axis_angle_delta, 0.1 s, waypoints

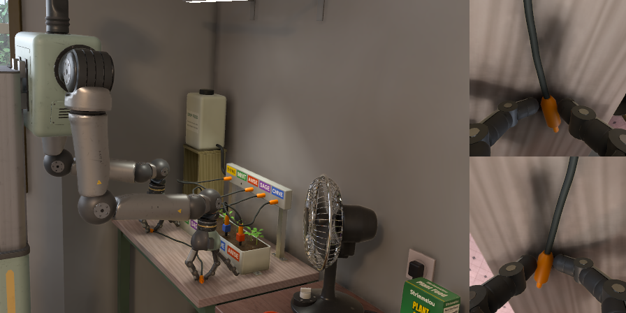R 419 -235 17, -8 -6 -99, 98 -18 -7, 14, tips 0 -19 145, 23 102 129, 0 13 145, -23 102 129. L 430 200 17, -7 6 -100, -98 -18 6, 17, tips 0 18 145, 23 -101 131, 0 -16 145, -23 -101 131. Base. Camera -318 -1597 751, 51 83 -22, 86 -51 5

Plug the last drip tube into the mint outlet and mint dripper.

right position: -0.1 0.0 -0.2; rotation: 0.02 0.97 -0.25 0.1; gripper: 0.0; thumb: 0.0 1.9 -0.8; index: 0.0 -0.4 0.3; middle: 0.0 -2.3 -1.1; ring: 0.0 -0.4 0.3
left position: -0.3 0.0 -0.3; rotation: -0.62 0.78 0.02 0.4; gripper: 0.9; thumb: 0.0 -0.5 0.0; index: 0.0 -0.2 -0.1; middle: 0.0 0.3 0.1; ring: 0.0 -0.2 -0.2
base: 0.0 0.0 0.0
